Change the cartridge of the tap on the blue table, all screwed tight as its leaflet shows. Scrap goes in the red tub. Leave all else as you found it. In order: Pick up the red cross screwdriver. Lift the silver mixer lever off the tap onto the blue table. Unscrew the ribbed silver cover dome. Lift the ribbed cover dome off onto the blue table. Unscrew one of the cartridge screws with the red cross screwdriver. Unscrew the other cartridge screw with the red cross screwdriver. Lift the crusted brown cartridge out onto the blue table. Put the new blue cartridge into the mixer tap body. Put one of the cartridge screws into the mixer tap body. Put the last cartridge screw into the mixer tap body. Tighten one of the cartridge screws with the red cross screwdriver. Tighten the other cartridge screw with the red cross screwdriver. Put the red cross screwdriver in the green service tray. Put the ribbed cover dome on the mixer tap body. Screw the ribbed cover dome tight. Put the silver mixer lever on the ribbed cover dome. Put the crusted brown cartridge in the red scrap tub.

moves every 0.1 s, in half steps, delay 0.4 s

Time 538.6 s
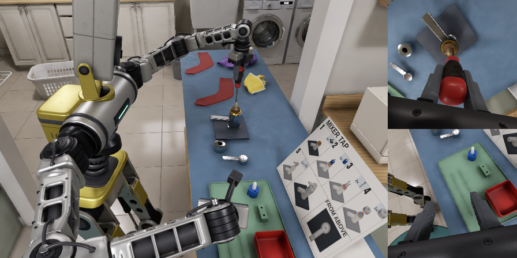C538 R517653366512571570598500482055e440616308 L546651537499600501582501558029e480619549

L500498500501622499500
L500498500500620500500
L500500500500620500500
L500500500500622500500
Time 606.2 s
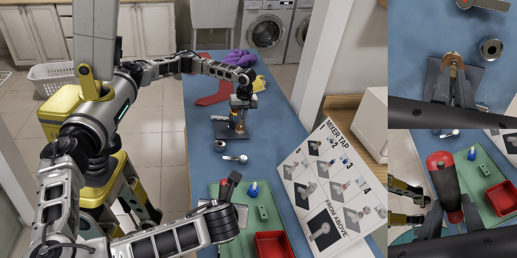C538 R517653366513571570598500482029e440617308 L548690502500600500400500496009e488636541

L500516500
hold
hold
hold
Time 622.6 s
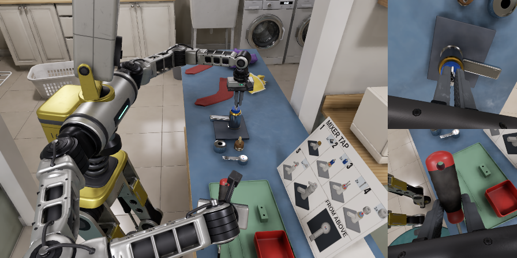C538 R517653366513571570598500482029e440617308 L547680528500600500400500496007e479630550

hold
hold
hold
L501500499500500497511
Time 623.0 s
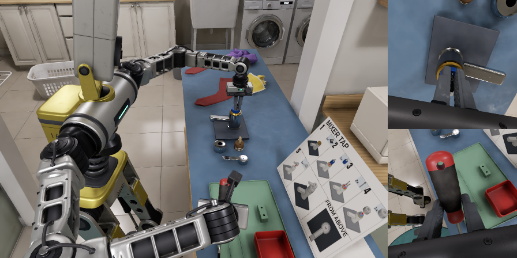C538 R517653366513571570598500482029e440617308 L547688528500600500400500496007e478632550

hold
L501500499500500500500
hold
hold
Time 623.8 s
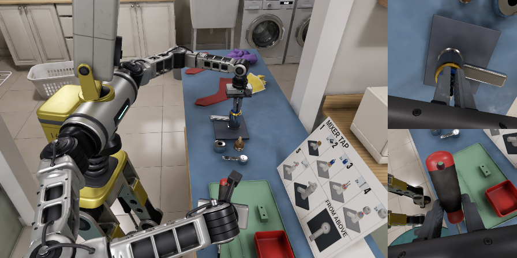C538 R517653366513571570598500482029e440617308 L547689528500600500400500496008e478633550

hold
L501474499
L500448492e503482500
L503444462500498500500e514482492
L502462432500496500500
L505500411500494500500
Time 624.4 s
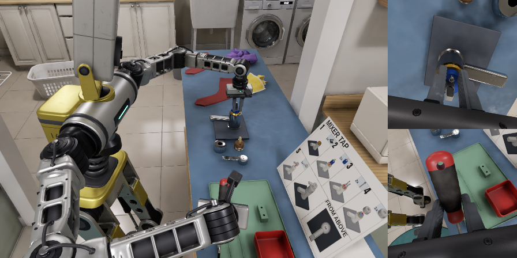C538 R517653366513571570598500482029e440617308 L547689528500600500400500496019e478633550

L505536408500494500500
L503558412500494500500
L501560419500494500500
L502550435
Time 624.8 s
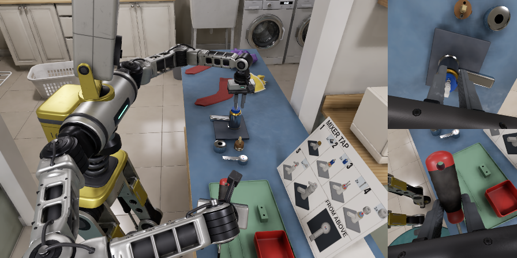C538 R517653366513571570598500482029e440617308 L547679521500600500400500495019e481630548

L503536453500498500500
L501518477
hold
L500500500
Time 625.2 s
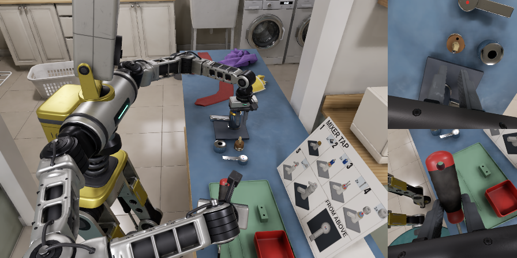C538 R517653366513571570598500482029e440617308 L548690500500600500401500490019e488635542

hold
L501504501
L500522511
L498542521
L496558525
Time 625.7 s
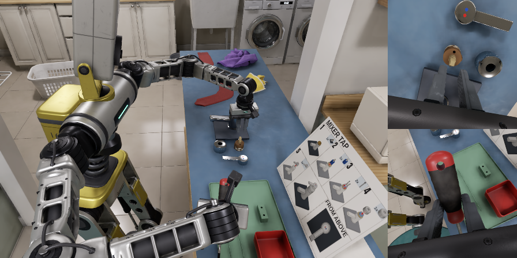C538 R517653366513571570598500482029e440617308 L548694496500600501401500489019e490638538

L498562521
L498552513
L500536503e499508499
L500520500e501500499
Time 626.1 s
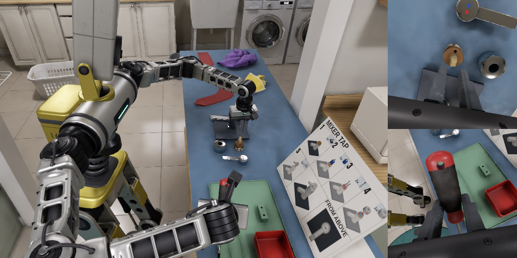C538 R517653366513571570598500482029e440617308 L548698498500600500401500489019e489639539

hold
hold
hold
L500500500500500500481
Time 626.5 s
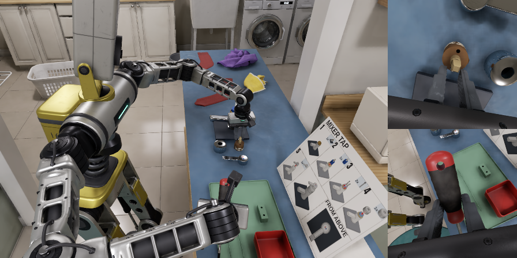C538 R517653366513571570598500482029e440617308 L548709501500600500401500489019e488642539

hold
hold
hold
hold
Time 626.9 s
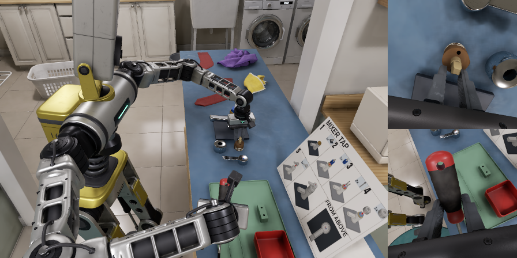C538 R517653366513571570598500482029e440617308 L548710501500600500401500489013e488642539

hold
L500480500
L500460500
L500450500
L500452500
L500444503
L500432508
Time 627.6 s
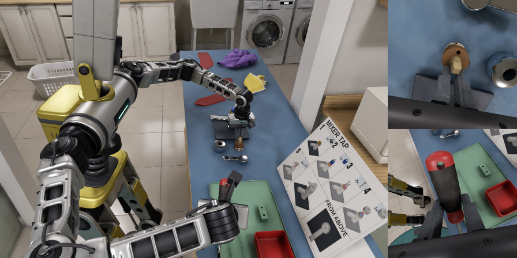C538 R517653366513571570598500482029e440617308 L548709501500600500401500489008e488642539

L498420524500502500500
L499412542499504501500
L498412557499504501500
L498420568500504500500
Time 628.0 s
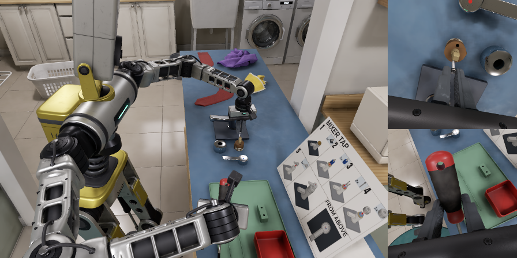C538 R517653366513571570598500482029e440617308 L548698501500600500401500489008e488638541

L497432579500504500500
L495446589500504500500
L497470596501504501500
L497494596500504500500
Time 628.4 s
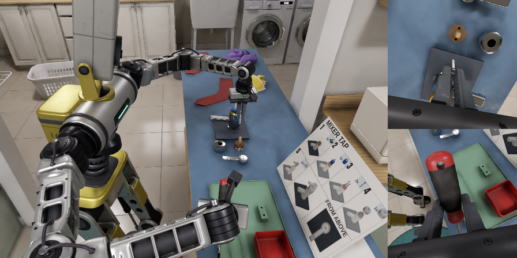C538 R517653366513571570598500482029e440617308 L548680509500600500400500491008e485632545

L497522573501504499500
L498540545
L499538520
L500524506
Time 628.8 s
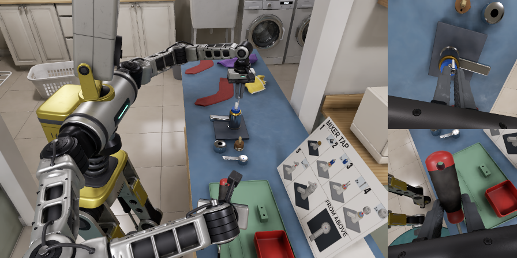C538 R517653366513571570598500482029e440617308 L547669525500600499400500494008e480628549

L500512500
Le499494501
hold
hold
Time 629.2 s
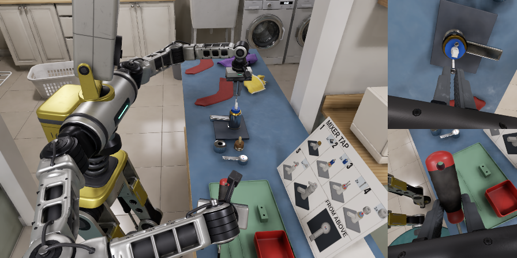C538 R517653366513571570598500482029e440617308 L546674538500600500400500496008e476628551

hold
L500510497
L500518497
L499520499
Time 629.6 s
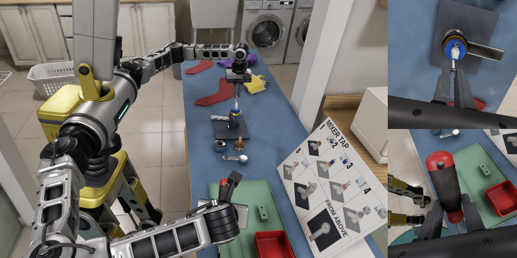C538 R517653366513571570598500482029e440617308 L546676539500600500400500496008e476628552

L499514501
L500512500
L500510500
L500506500
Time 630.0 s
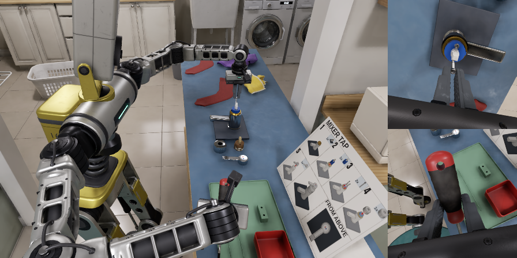C538 R517653366513571570598500482029e440617308 L546677538500600500400500496008e476628552

hold
hold
L500516500
L500532500
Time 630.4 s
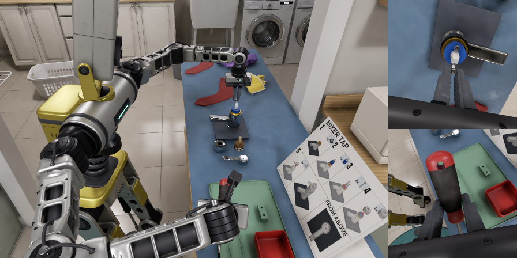C538 R517653366513571570598500482029e440617308 L546680538500600500400500496008e475629552

L500540500
L501536501
L500524500
hold
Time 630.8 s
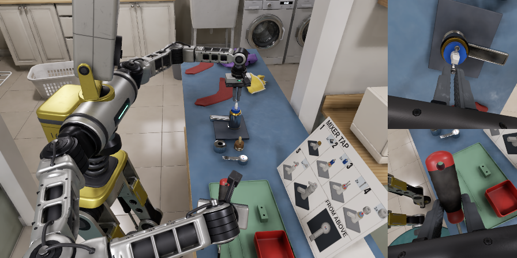C538 R517653366513571570598500482029e440617308 L546682538500600500400500496008e475629552

hold
L501502499500500500511
hold
hold
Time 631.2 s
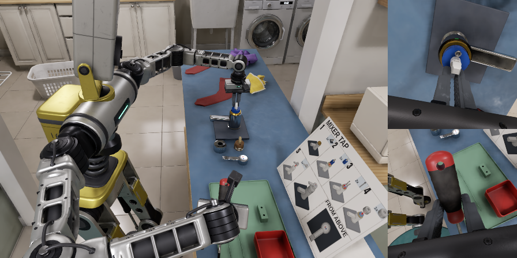C538 R517653366513571570598500482029e440617308 L546689538500600500400500496008e475631552

L500500500
hold
hold
L500474500
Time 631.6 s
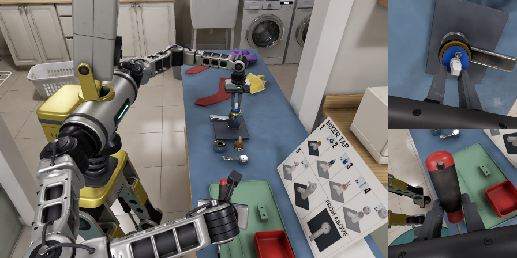C538 R517653366513571570598500482029e440617308 L546689538500600500400500496019e475631551

L499446496499498501500
L494424479494490503500
L489418456489480502531
L483430429483466505500
R501500504 L476448410477456511500
R503502527 L474458399474450513500e506492497
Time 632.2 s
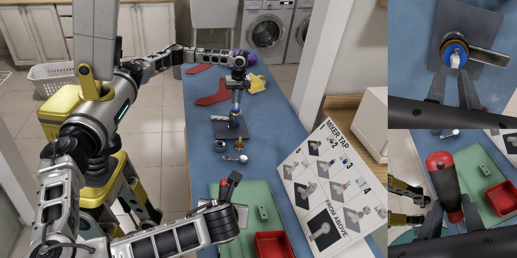C538 R517653366513571570598500482029e440617308 L546684538500600500400500496019e475630552

R504504557 L474458396473448515500
R506508585 L473458394473450517500
R508510602 L473458394474452522500
R509510609e554486526 L474458396475452523500
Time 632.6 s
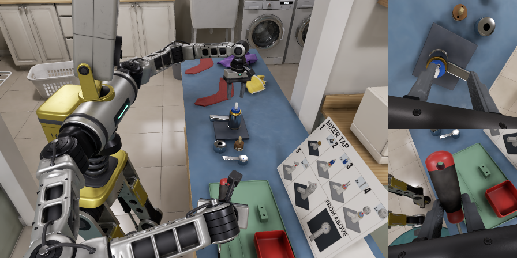C538 R517653366513571570598500482029e440617308 L542668522497599485405493469050e476628551

R507508611 L475458394475452526500
R507508611 L474456396475452529500
R509508612 L474456396476454530500e517492489
R509510612e568482552 L474456396476456530500e517494486
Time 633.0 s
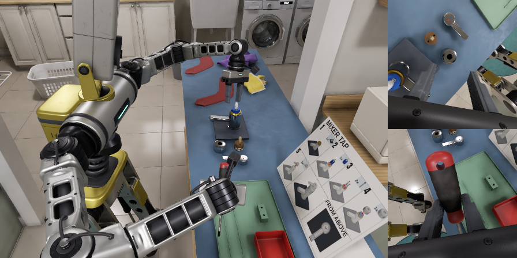C538 R518655385512571569598500482029e447616310 L536659499493594466424473440050e478627550

R507508611e567478560 L474456399478458532500e519500482
R509508609e564478566 L474460399479464530500e523500478
R508510602e558484569 L475466400484472526500e529500473
R507506581e545488557 L479488410490484515500e531502471
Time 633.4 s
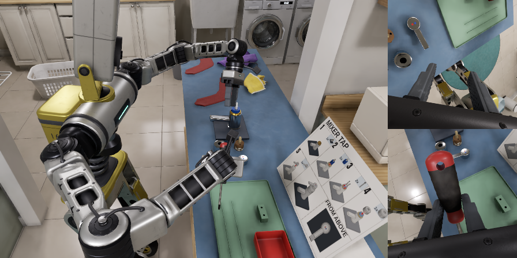C538 R520657409512571569598500482029e461613318 L531650477490585448456449426050e482627548

R505504558e531488545 L483514423
R503502530 L488534440
L490542454500500500500
L493544460
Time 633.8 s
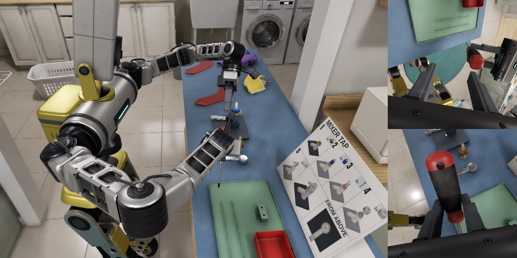C538 R521659431512571569598500482029e474609332 L526642456488575435485434426050e487627543

L494540464
R500500500 L495534472
L495524480
L498512489
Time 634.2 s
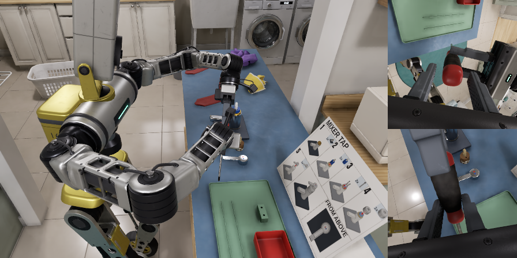C538 R522660437513571569598500482029e478608338 L523648445488574434487433427050e492629538

hold
hold
hold
L501502501
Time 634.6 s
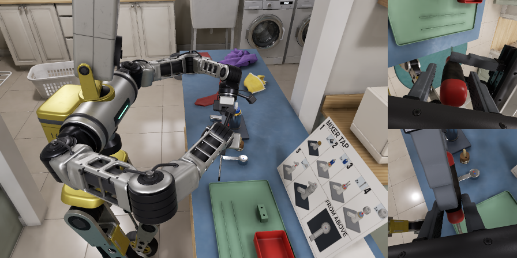C538 R522660437513571569598500482029e478608338 L522655438488574434487433427050e494632535

L503502503500500500460
L503502503500500500460
L501500501500500500460
L499500501500500500490
L499500501500500500490
L500500500500500500490
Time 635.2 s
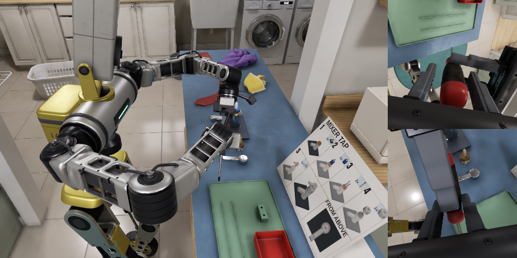C538 R522660437513571569598500482029e478608338 L522656438488574434487433427048e494632535

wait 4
R500498500500500500526
hold
hold
L500500500
hold
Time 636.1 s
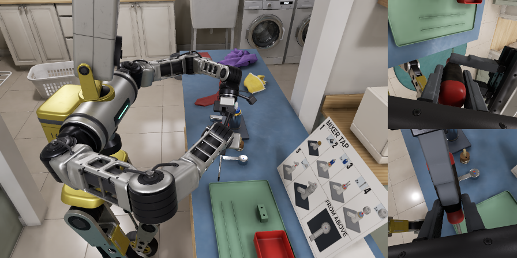C538 R522660437513571569598500482029e478608338 L522656438488574434487433427029e494632535

hold
R498484483
R494468464 L501498504501498501500
R492460439 L506494524508486512500
R490464422 L511488550515472522500
R491476408 L519482576522456532500
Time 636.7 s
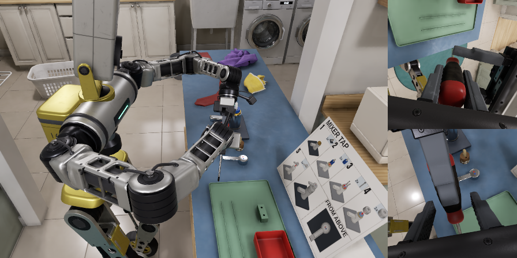C538 R522660437513571569598500482055e478607338 L522656438488574434487433427029e494632535

R494492402 L521478593527444538500
R494502399 L525476600530438538500e473462530
R495502401 L525478603530436538500
R494502399 L526476604530434535500
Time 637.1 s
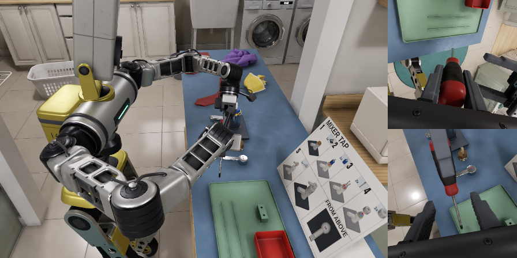C538 R520653425513571569598500482055e471607329 L524655444489577437500437422029e493631537

R494504399e442512464 L526476604527432532500
R495504401 L526476604527430529500
R495502401 L525478603527428526500
R493504405 L525476603529426522500
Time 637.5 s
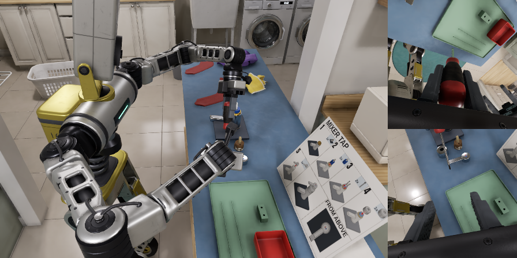C538 R519651404513571569598500482055e459612317 L529650464491586450549460423029e487624543

R495502412 L526476604528426521500
R497502432 L527478606526426516500
R499502452 L527480606526426514500
R500502473 L527484606525424509500
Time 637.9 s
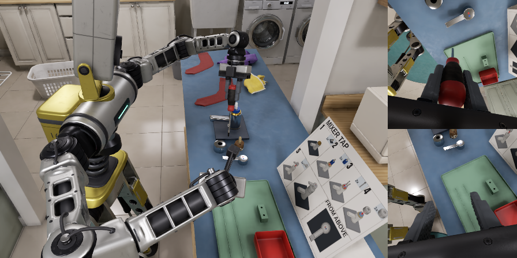C538 R518652383513571570598500482055e447615310 L534645486494593464588488454029e483620546

L527488606525422507500e496482501
L527492606524422505500
L526498601523428501500
L520516577517446501500
